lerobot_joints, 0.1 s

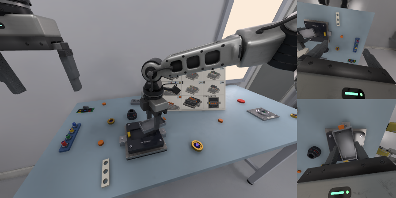R joints 122 20 -117 99 -62 73 137, 423 -62 98, 0 0 -100, -94 -34 0, 51. L joints 151 41 -117 100 135 -99 52, 357 188 296, 0 0 -100, 0 100 0, 110. Torso joints 239. Base. Camera 129 -11 385, 85 -10 -52, -12 -99 0
{"right_j1.pos": 121.8, "right_j2.pos": 20.4, "right_j3.pos": -117.4, "right_j4.pos": 98.8, "right_j5.pos": -61.7, "right_j6.pos": 72.8, "right_j7.pos": 136.5, "right_grip.pos": 46, "left_j1.pos": 150.9, "left_j2.pos": 40.6, "left_j3.pos": -117.3, "left_j4.pos": 100.5, "left_j5.pos": 135.4, "left_j6.pos": -99.1, "left_j7.pos": 52.4, "left_grip.pos": 100, "t1.pos": 238.6, "forward.pos": 0.0, "left.pos": 0.0, "turn_left.pos": 0.0}

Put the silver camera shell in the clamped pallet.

{"right_j1.pos": 121.6, "right_j2.pos": 14.6, "right_j3.pos": -117.4, "right_j4.pos": 95.7, "right_j5.pos": -59.6, "right_j6.pos": 70.9, "right_j7.pos": 149.6, "right_grip.pos": 37, "left_j1.pos": 150.9, "left_j2.pos": 40.6, "left_j3.pos": -117.3, "left_j4.pos": 100.5, "left_j5.pos": 135.4, "left_j6.pos": -99.1, "left_j7.pos": 52.4, "left_grip.pos": 100, "t1.pos": 238.6, "forward.pos": -0.2, "left.pos": 0.0, "turn_left.pos": 0.0}
